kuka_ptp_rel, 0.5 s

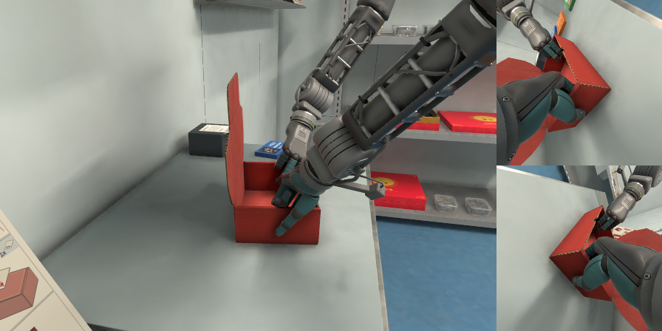R joints -56 8 -11 92 -96 23 16, 45 -132 891, 47 -6 -88, 2 100 -5, 6, tips 14 35 124, 23 56 124, 6 56 122, -11 43 54. L joints -50 17 -26 93 64 -9 -136, 58 101 891, 49 9 -87, 0 100 10, 3, tips 14 -39 124, 23 -57 123, 6 -57 122, -10 -44 55. Torso joints 709. Base. Camera 106 733 1254, 2 -94 -35, -100 -2 0

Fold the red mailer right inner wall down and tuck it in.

R: PTP_REL {A1 0.14, A2 -0.01, A3 -0.32, A4 -0.03, A5 -1.22, A6 -0.76, A7 1.09}
R: GRIP(0.0)
R: SET_thumb({thumb_x 0.9, thumb_y 6.8, thumb_z -3.5})
R: SET_index({index_x -0.2, index_y -2.6, index_z -1.1})
R: SET_middle({middle_x 0.0, middle_y -3.6, middle_z -1.0})
L: GRIP(0.0)
